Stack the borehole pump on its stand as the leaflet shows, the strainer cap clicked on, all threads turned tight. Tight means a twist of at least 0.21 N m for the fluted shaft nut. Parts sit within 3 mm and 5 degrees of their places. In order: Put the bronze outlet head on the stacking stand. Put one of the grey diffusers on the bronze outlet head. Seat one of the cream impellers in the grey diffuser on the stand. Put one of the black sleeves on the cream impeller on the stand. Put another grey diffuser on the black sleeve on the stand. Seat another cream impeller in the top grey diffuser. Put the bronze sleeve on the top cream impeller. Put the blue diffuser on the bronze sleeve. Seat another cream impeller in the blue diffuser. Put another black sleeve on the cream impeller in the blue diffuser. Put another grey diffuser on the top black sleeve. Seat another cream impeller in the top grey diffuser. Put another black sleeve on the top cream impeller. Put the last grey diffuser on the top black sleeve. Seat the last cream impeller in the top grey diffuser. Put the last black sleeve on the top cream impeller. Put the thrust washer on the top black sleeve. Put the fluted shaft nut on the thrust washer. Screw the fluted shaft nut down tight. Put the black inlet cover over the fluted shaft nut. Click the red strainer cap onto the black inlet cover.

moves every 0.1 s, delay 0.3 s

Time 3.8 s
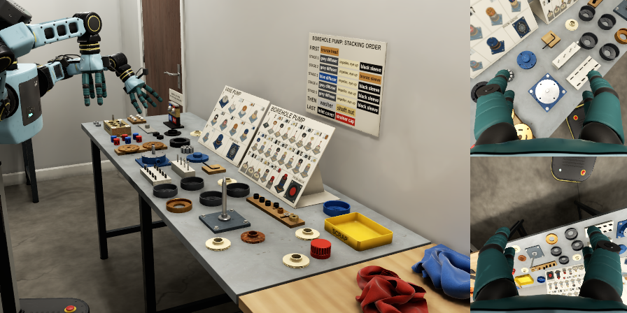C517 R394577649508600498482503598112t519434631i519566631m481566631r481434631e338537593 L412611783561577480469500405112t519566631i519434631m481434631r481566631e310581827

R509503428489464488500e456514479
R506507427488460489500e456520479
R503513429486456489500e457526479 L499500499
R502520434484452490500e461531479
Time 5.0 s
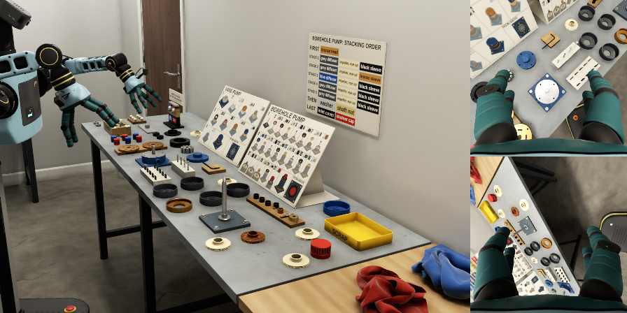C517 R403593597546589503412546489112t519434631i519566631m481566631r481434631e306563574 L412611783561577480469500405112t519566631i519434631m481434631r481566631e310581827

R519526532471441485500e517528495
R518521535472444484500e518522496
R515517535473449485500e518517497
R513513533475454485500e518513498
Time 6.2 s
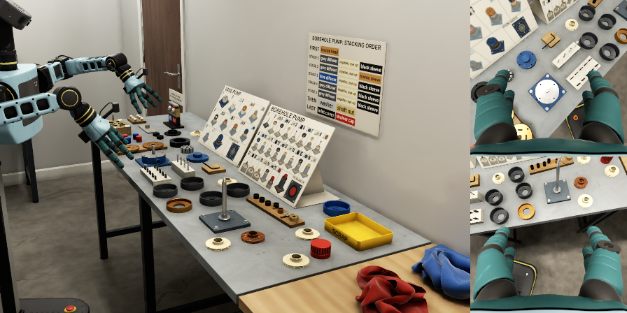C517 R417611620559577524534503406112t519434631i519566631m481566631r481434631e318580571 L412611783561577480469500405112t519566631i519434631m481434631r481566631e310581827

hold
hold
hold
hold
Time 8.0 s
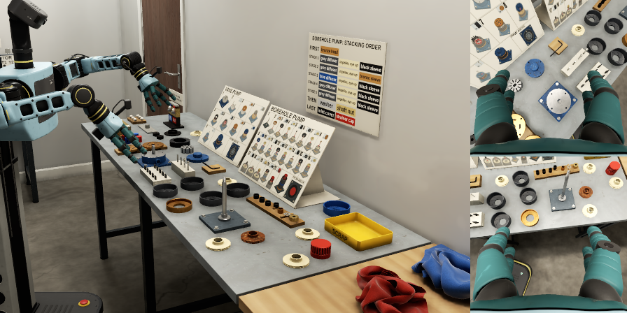C517 R428611632561577521533500406112t519434631i519566631m481566631r481434631e326580587 L431612795560577477464500407112t519566631i519434631m481434631r481566631e331581843

B520522491
B509511496
hold
hold
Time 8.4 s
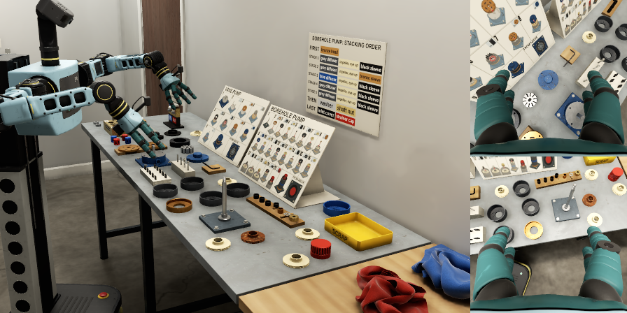C517 R438611641561577518529500404112t519434631i519566631m481566631r481434631e333580601 L448612804559577474460500408112t519566631i519434631m481434631r481566631e349581856

hold
hold
hold
hold
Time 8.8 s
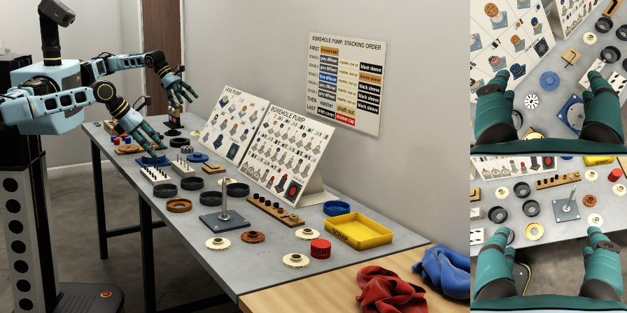C517 R437611640562576518529500404112t519434631i519566631m481566631r481434631e334580601 L446611803559577475460500408112t519566631i519434631m481434631r481566631e349581856

hold
L497498499
hold
hold
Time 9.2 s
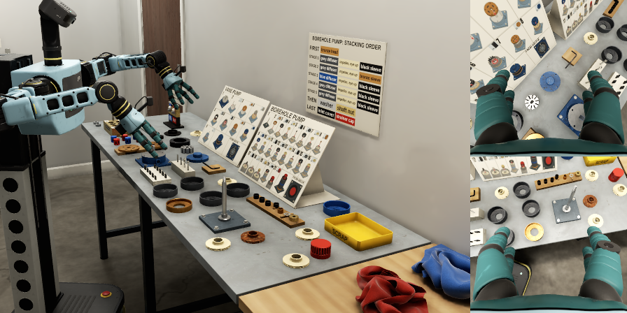C517 R438611641561577518529500404112t519434631i519566631m481566631r481434631e334580601 L448611804559577474460500408112t519566631i519434631m481434631r481566631e350581856

hold
hold
hold
R502508505501499498500t500505500i500495500m500495500r500505500
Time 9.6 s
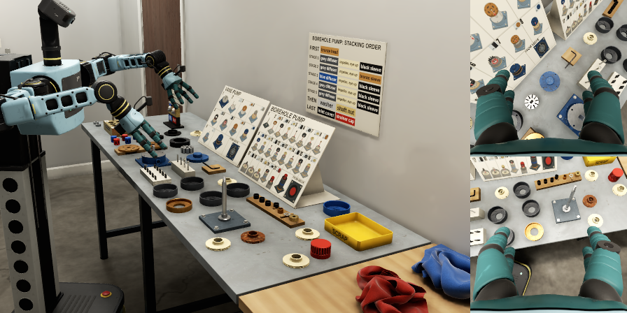C517 R438611641561577518529500404112t519434631i519566631m481566631r481434631e334580601 L447611804559577474460500408112t519566631i519434631m481434631r481566631e350581856

R506518510501498497500
R512531518502496495500t500505500
R516540523502495493500t500504501i500494502m500494502r500506502
R518547526503494491500t500513502i500480503m500480503r500520503
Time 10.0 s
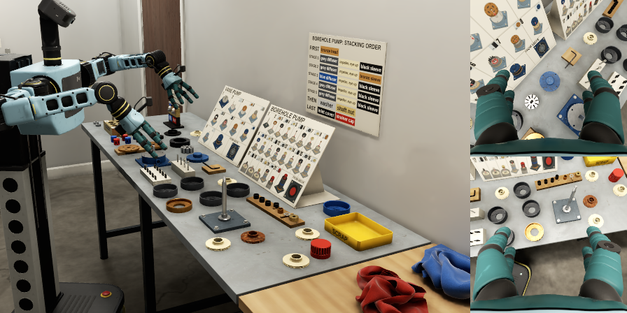C517 R439613642562576519530500404108t519438631i519562631m481562631r481438631e334580601 L447611803559577474460500408112t519566631i519434631m481434631r481566631e350581856

R518551528503493491500t500504501i500494502m500494502r500506502
R518553529504493491500t500509501i500486501m500486501r500514501
R519553530504493491500t500493498i500510497m500510497r500490497
R519553529504493491500t500493498
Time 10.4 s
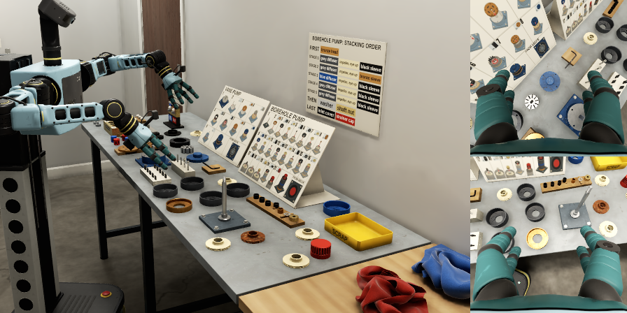C517 R445627650567570525535500406086t519447633i519550634m481550634r481450634e340582601 L447611804559577474460500408112t519566631i519434631m481434631r481566631e350581856

R518551528504493491500
R515544525504494492500
R512536521503495493500
R507523514
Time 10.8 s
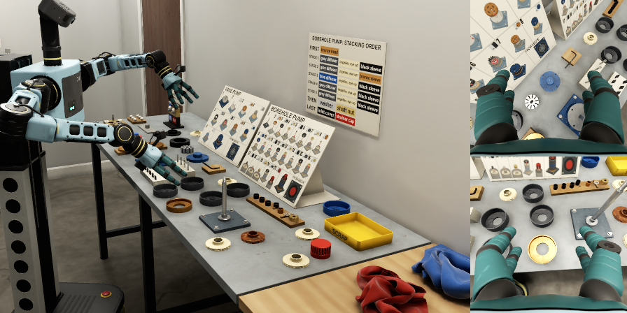C517 R452644659571563533542500409100t519441631i519558632m481558632r481442632e350587602 L447611803559577474460500408112t519566631i519434631m481434631r481566631e350581856

R503512508
hold
hold
hold
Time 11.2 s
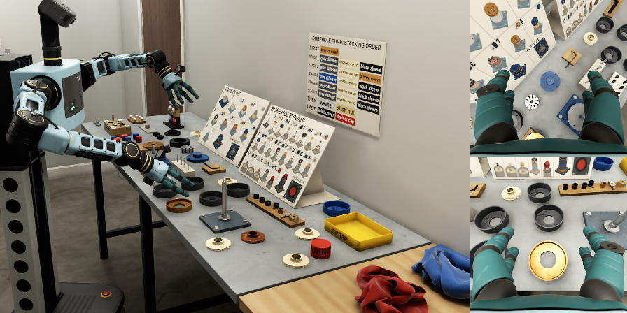C517 R455653664573558537546500411103t519440631i519559631m481559631r481441631e356592604 L447611804559577474460500408112t519566631i519434631m481434631r481566631e350581856

hold
R498511498
R496523497
R495531497
R496532498
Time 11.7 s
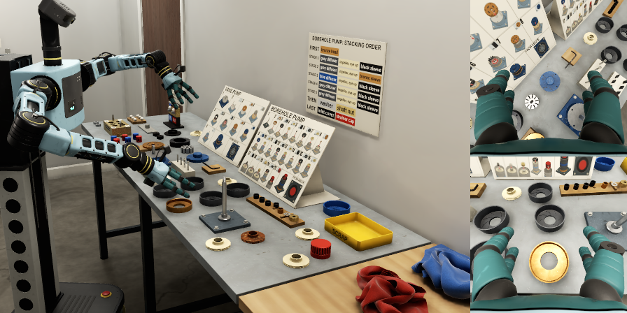C517 R455653664573557537546500411103t519440631i519560631m481559631r481441631e356592605 L447611804559577474460500408112t519566631i519434631m481434631r481566631e350581856

R497527499
R498521499
R498513500
hold
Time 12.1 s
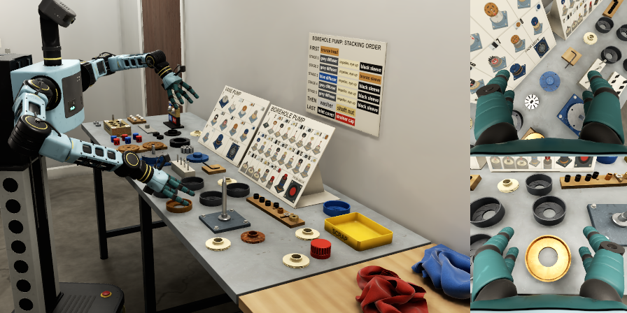C517 R454663664573557537546500411103t519440631i519560631m481559631r481441631e357597606 L447611804559577474460500408112t519566631i519434631m481434631r481566631e350581856

hold
hold
hold
Rt500512500i500488500m500488500r500512500
